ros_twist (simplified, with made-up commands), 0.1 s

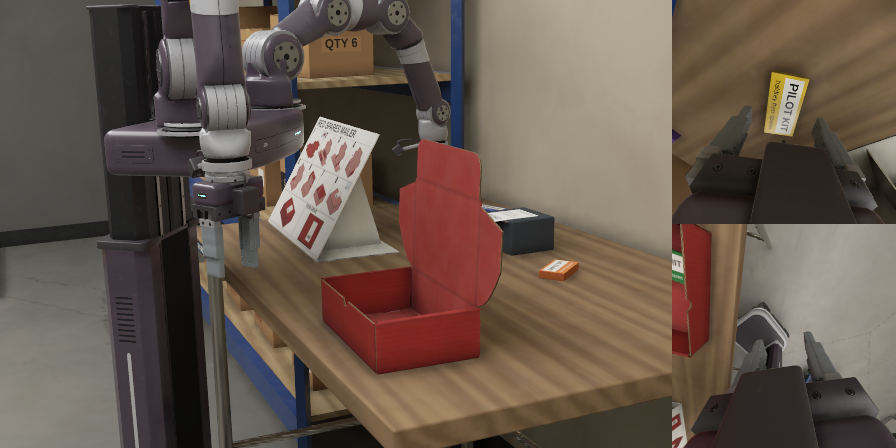R 217 -414 163, 0 0 -100, -42 -91 0, 55. L 332 532 59, -1 -1 -100, -8 -100 1, 88. Base. Camera 717 -1515 494, -29 93 -23, 96 29 -3

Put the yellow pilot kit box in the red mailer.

right_twist: {linear: {x: 0.000, y: 0.000, z: 0.000}, angular: {x: 0.00, y: 0.00, z: 0.00}}
right_gripper: {position: 0.055}
left_twist: {linear: {x: 0.008, y: -0.002, z: -0.112}, angular: {x: 0.00, y: 0.00, z: 0.00}}
left_gripper: {position: 0.088}
cmd_vel: {linear: {x: 0.000, y: 0.000}, angular: {z: 0.00}}
